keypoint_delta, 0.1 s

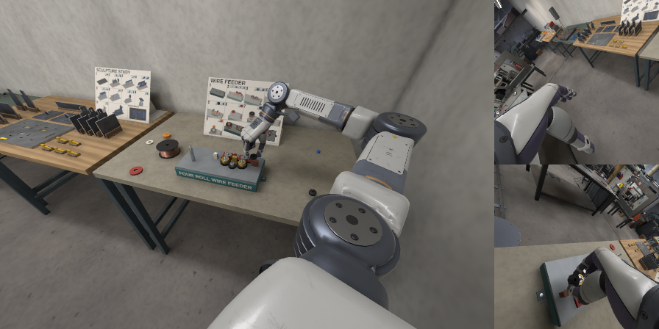R 23 391 524, 0 100 -1, -89 0 -45, 10, tips 15 29 124, 15 63 126, 7 44 63, -10 41 57, -22 41 52. L -591 -67 -114, 0 100 0, 81 0 -58, 96, tips 15 12 123, 21 -106 124, 4 -106 125, -13 -107 122, -28 -104 102. Base. Head -55 40. Camera 507, 0 64 77, 100 0 0

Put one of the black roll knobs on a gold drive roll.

R465502514492500498510501506t501516496i503482494m500501499r500501500l500500500 L500500500500500500500500500 B500500500 E500500
